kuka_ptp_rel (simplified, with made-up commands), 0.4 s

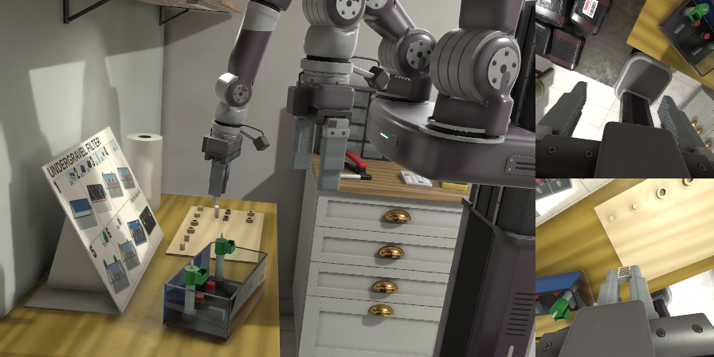R joints -13 47 19 98 -15 12 45, 458 -112 164, 9 -4 -100, -30 -95 1, 17. L joints 25 -4 35 119 0 31 -10, 302 302 333, -1 0 -100, 25 -97 0, 94. Torso joints 784. Base. Camera 398 1010 519, -4 -96 -28, -100 2 9

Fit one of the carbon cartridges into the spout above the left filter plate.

R: PTP_REL {A1 -12.50, A2 2.59, A3 -2.04, A4 -6.82, A5 2.81, A6 6.74, A7 10.00}
R: GRIP(0.0)
